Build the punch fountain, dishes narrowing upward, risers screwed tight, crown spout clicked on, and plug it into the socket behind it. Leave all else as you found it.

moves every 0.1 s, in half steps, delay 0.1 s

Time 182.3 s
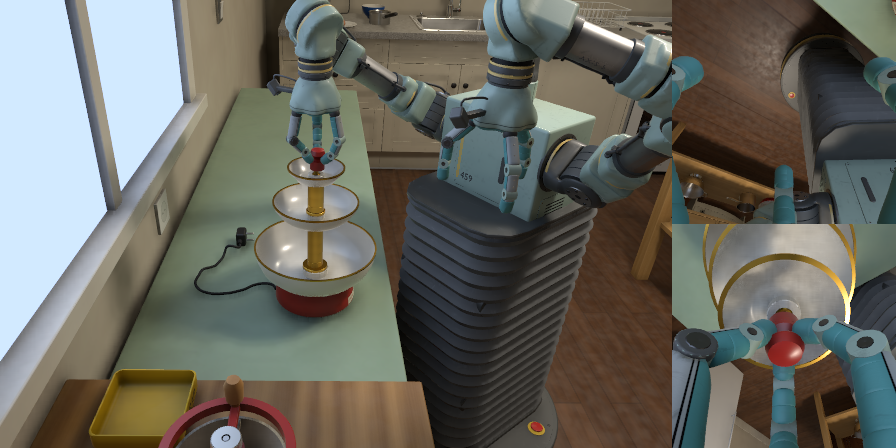C530 R490600490502600503585497552016t500485645i514508646m485509646e490562556 L557587439500600500408500540124t500570646i561465647m439465646e622554430

R496502501
R495500503
hold
R495498505
hold
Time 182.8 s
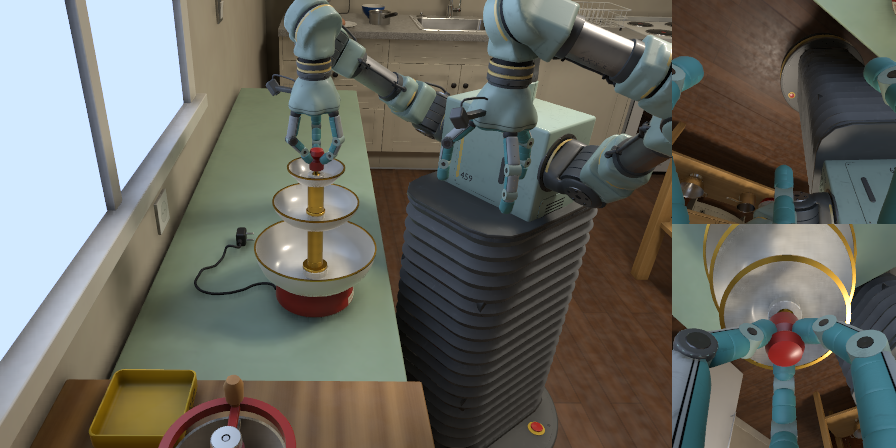C530 R490600490503600503585496552016t500485645i514508646m485509646e490562556 L557587439500600500408500540124t500570646i561465647m439465646e622554430

R496498507
R500496508
R504496509
R504498507
R505502505
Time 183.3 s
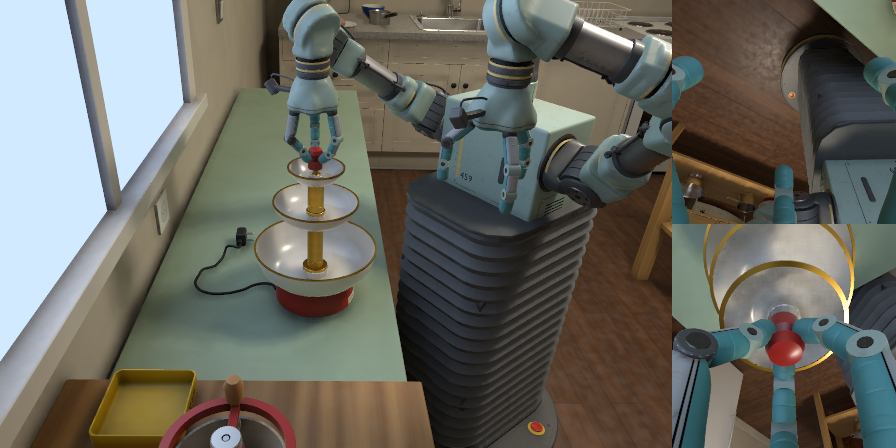C530 R489600491503600503585496552016t500485645i514508646m485509646e490562557 L557587439500600500408500540124t500570646i561465647m439465646e622554430

R503504503
R501506502
R501506502
R501506504
R501504504
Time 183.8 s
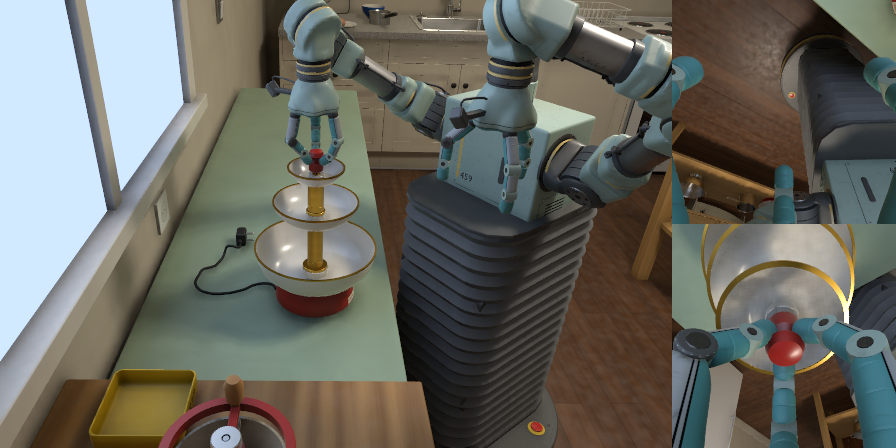C530 R489602491503600503585496552016t500485645i514508646m485509646e489562557 L557587439500600500408500540124t500570646i561465647m439465646e622554430

R501504504
R501506502
R501506502
R501506504
R501506504
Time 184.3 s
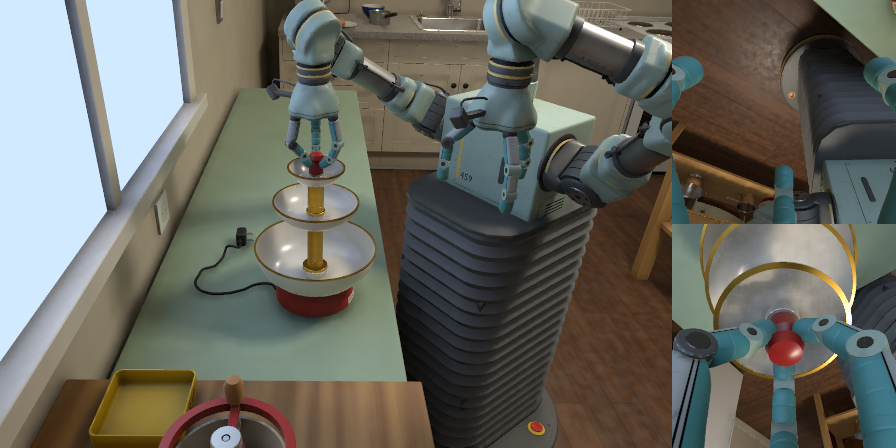C530 R489603491503600503585496552016t500485645i514508646m485509646e488563557 L557587439500600500408500540124t500570646i561465647m439465646e622554430

R501506504
hold
R501508504499500498500
hold
R501506502499502498500
R500504502
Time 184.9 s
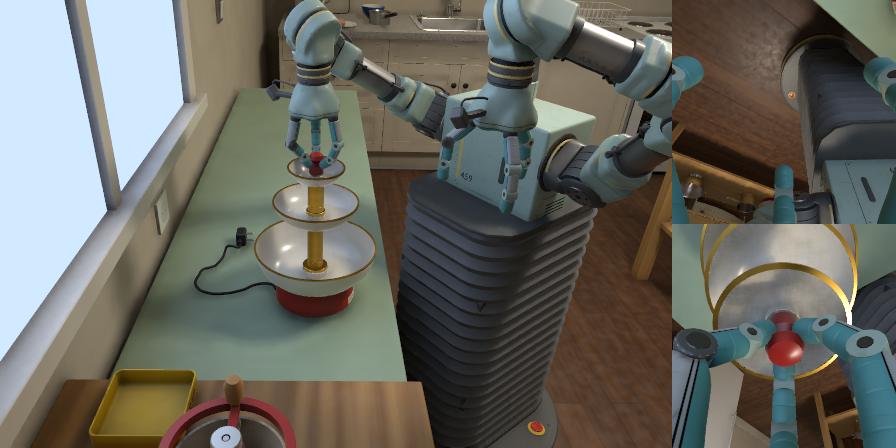C530 R490603491503600502585497552016t500485645i514508646m485509646e488564558 L557587439500600500408500540124t500570646i561465647m439465646e622554430

hold
hold
R501498502500500500500
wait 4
R501502504
R501506502
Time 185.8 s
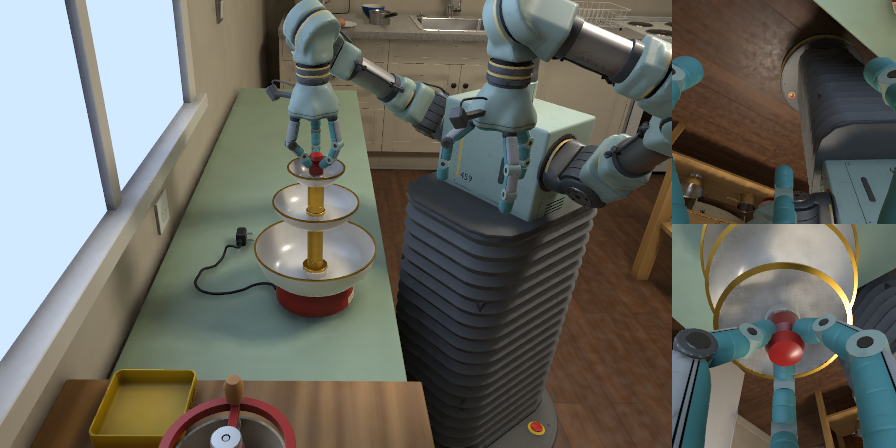C530 R490603491503600502586496551016t500485645i514508646m485509646e488564558 L557587439500600500408500540124t500570646i561465647m439465646e622554430

R501510502
R501516502
R500520502
R500524502
R500530502t500518490i476486483m524486484
R500534502
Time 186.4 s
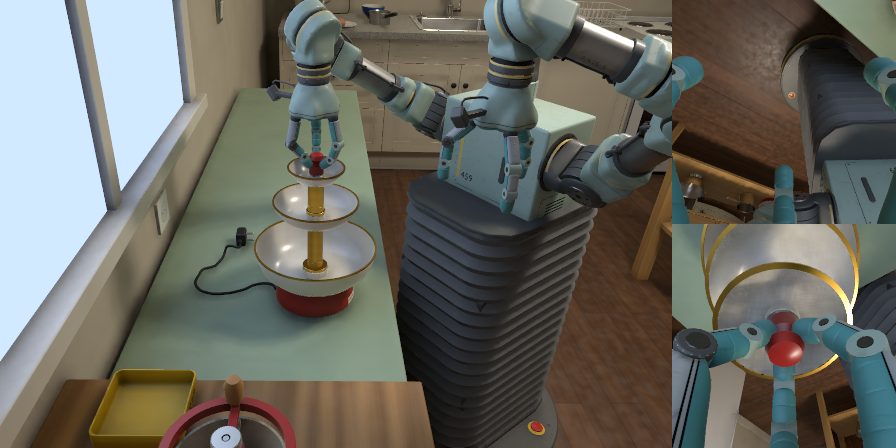C530 R490603491503600501586497551016t500485645i514508645m485509645e487564558 L558587440500600500408500540124t500570646i561465647m439465646e622554430

R500538502
R500542502
R500498502500500500500
R500498502502500499500
hold
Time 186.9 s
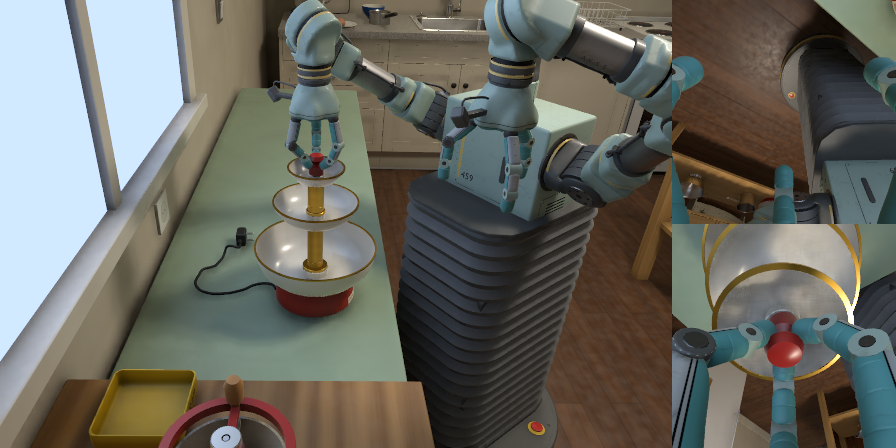C530 R490603491503600500586497551016t500485645i514507645m485508645e487564558 L558587440500600500408500540124t500570646i561465647m439465646e622554430

hold
hold
hold
hold
R501498504
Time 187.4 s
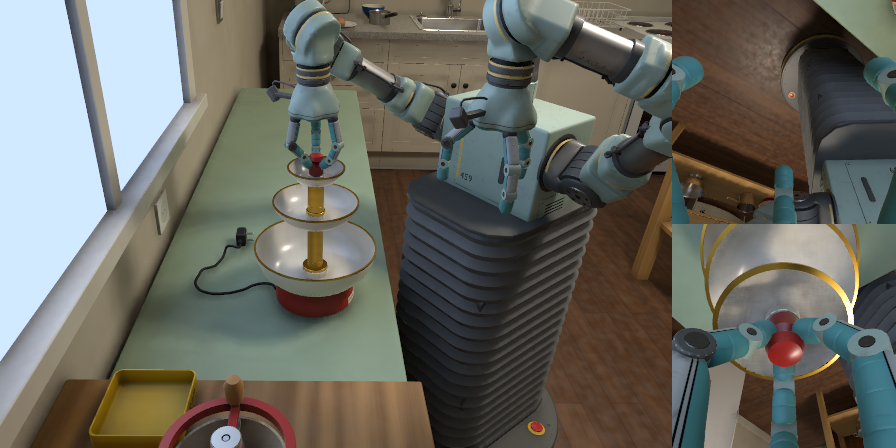C530 R490603491503600501586497551016t500485645i514508645m485509645e487564558 L557587439500600500408500540124t500570646i561465647m439465646e622554430

R501496504
hold
R501494502
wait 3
Rt500509496i487493493m513492493
Rt500500499i499500500m501500500
Rt500499500i501501500m499501500
Rt500498500i502501500m498501500
Rt500497500i503502500m497502500
Rt500493500i506504500m495503500
Rt500491501i507504500m494504500
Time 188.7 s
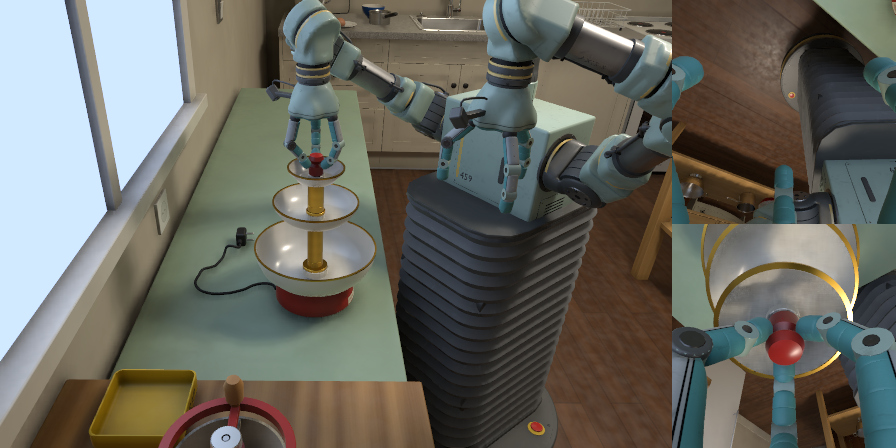C530 R490603491503600501586497551026t500480645i518510646m481511646e488564558 L557587439500600500408500540124t500570646i561465647m439465646e622554430

Rt500494501m496502500
Rt500497501
Ri501501501
hold
Rt500499500
R501498504
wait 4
R501498504
hold
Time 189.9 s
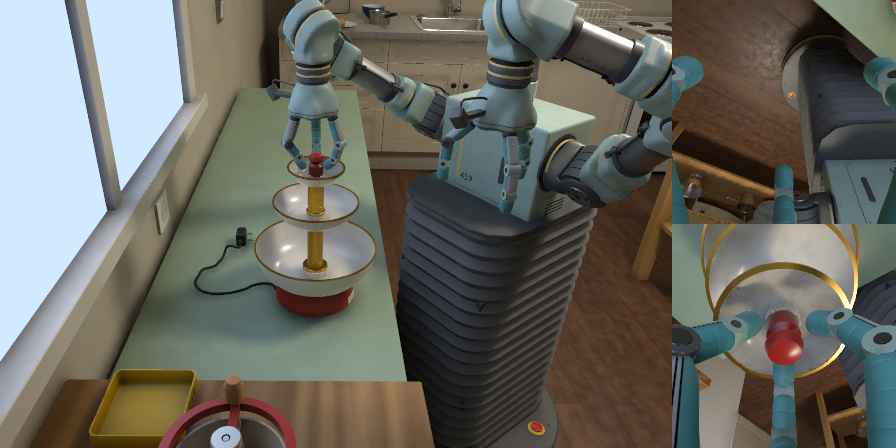C530 R489603491503600501586497551038t500473646i524514647m477513646e488564558 L557587439500600500408500540124t500570646i561465647m439465646e622554430

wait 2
R499470504t500496501i504502500m495503501
R495442505500502500500t500490501i509505500m491505501
R481424520500506498500t500491500
R461432540500508498500
R433466570501512496500
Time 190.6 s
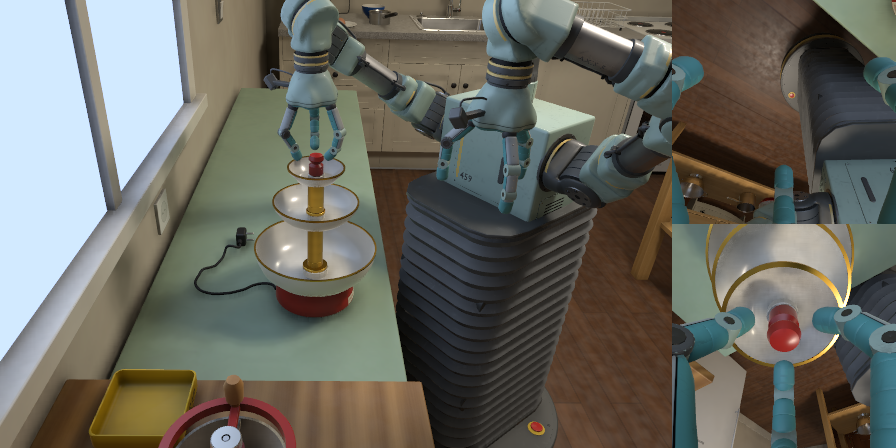C530 R488595493504600501587496550055t500464647i531518647m470517647e492558559 L557587439500600500408500540124t500570646i561465647m439465646e622554430

R410504593500516494500
R399546606500520494500
R400574609501522494500
R408598601502524492500
R419610593504524493500
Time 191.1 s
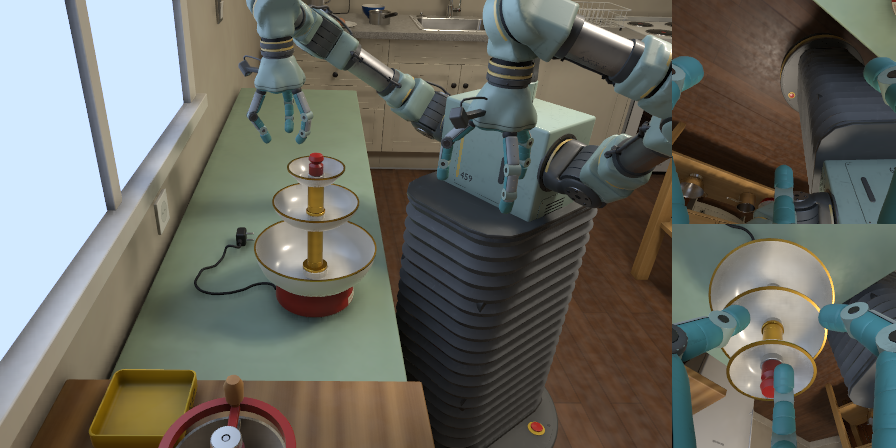C530 R472598508508600501591493540057t500463646i532519647m469518647e485561573 L557587439500600500408500540124t500570646i561465647m439465646e622554430

R426622582504524493500
R429630575504524493500
R433636568504524493500
R434640564501524494500
R435642560503524495500
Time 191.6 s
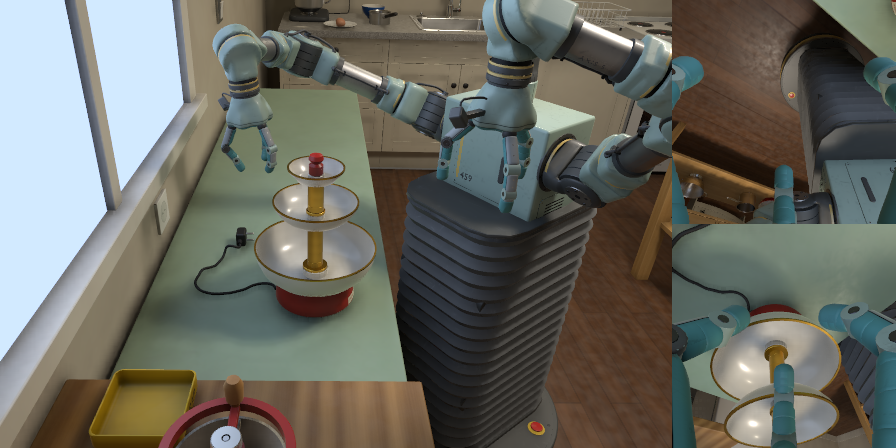C530 R455625526514599501596486522057t500463646i532519647m469518647e474581590 L557587440500600500408500540124t500570646i561465647m439465646e622554430

R434642558503522495500
R432636555503520495500
R432628555503518495500
R440604551503514497500
R454576542502512499500
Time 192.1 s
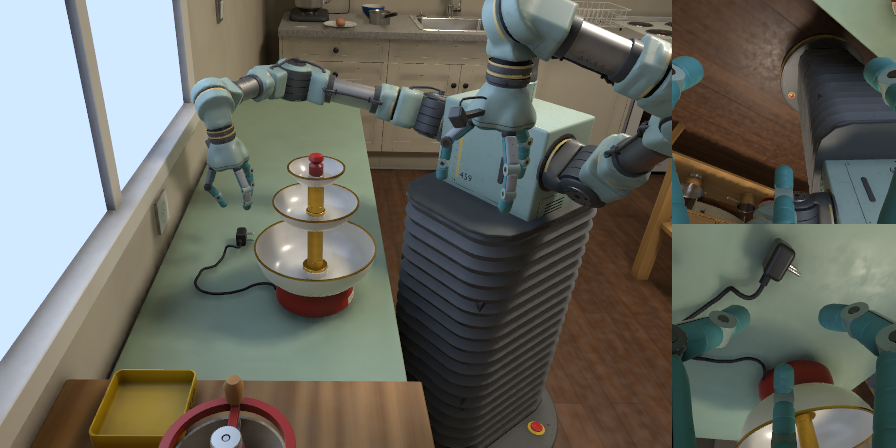C530 R441653537519598501598481508057t500463646i532519647m469518647e471597595 L557587440500600500408500540124t500570646i561465647m439465646e622554430

R472542528
hold
hold
hold
hold
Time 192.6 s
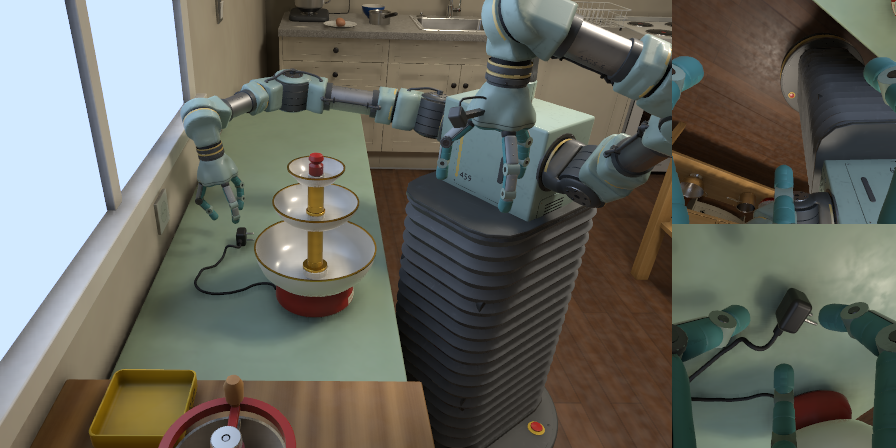C530 R436661542519598501598481504057t500463646i532519647m469518647e470600595 L557587440500600500408500540124t500570646i561465647m439465646e622554430

hold
hold
R505496497
hold
hold
R502496499
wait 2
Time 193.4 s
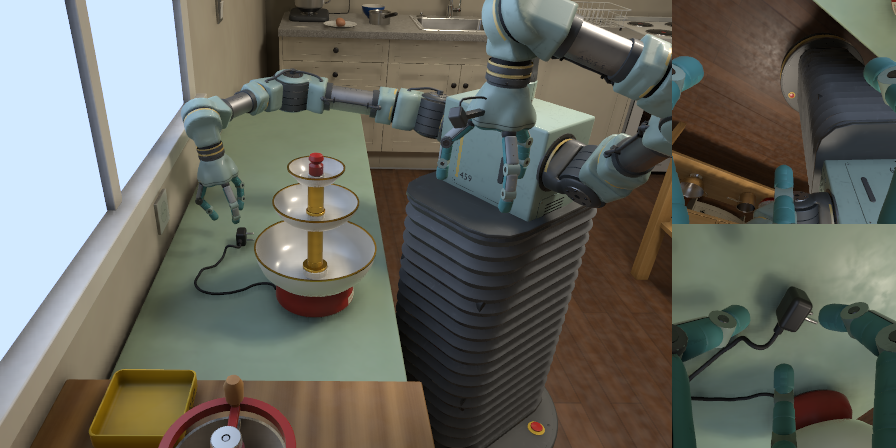C530 R436661541519598501598481504057t500463646i532519647m469518647e470600595 L557587440500600500408500540124t500570646i561465647m439465646e622554430

hold
R508518500498498500500
R512538501498496500500
R516558502
R516562502500496500500
R514554501
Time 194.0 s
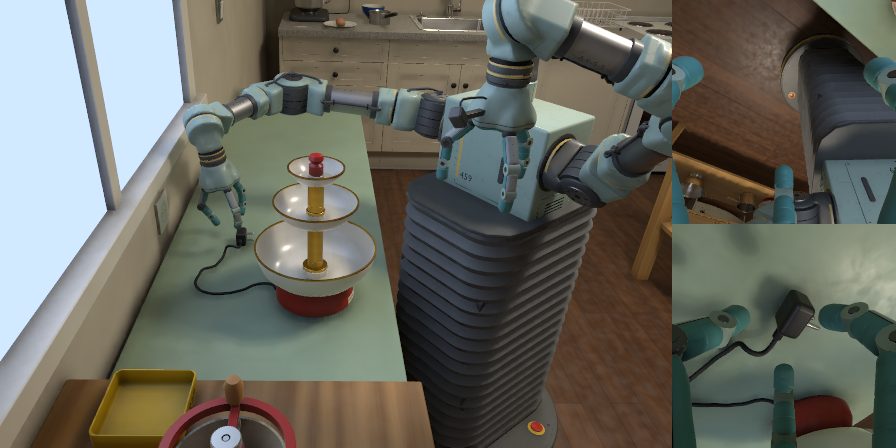C530 R437667541519598501598481505057t500463646i532519647m469518647e470605596 L557587440500600500408500540124t500570646i561465647m439465646e622554430

R512542501
R508524500
hold
hold
hold
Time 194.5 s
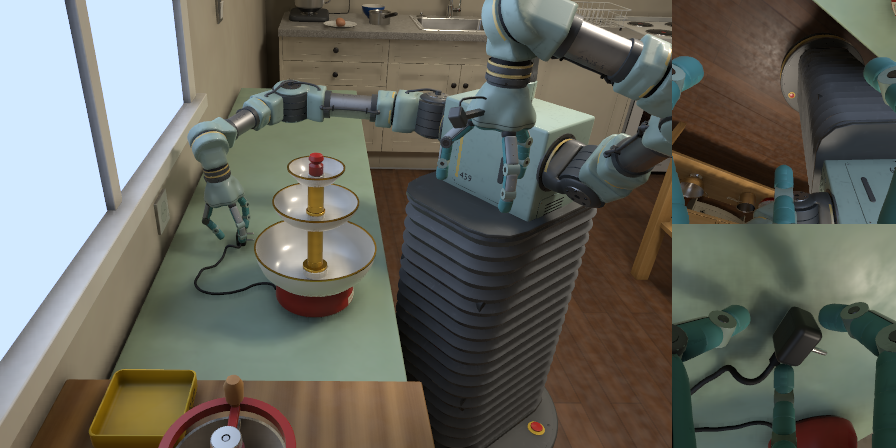C530 R439674541519598501598481506057t500463646i532519647m469518647e470608597 L557587440500600500408500540124t500570646i561465647m439465646e622554430

hold
Rt500505500i495497499m505497499
hold
Ri495497500m505497500
Rt500505500i496498500m504498500
Rt500505500i496498500m504498500
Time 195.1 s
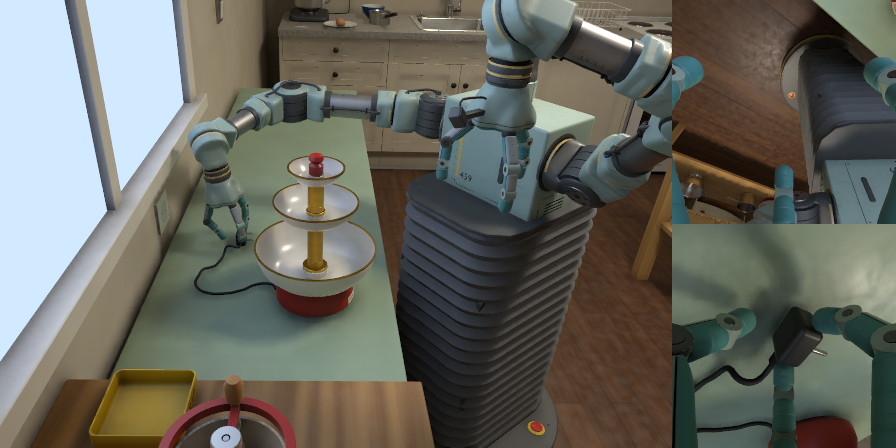C530 R439675541519598501598481506047t500469646i528516647m473515647e470608597 L557587440500600500408500540124t500570646i561465647m439465646e622554430

Ri500501500m501500500
Rt500505500i500501500m500501500
Rt500505500m500501500
hold
Rt500505500
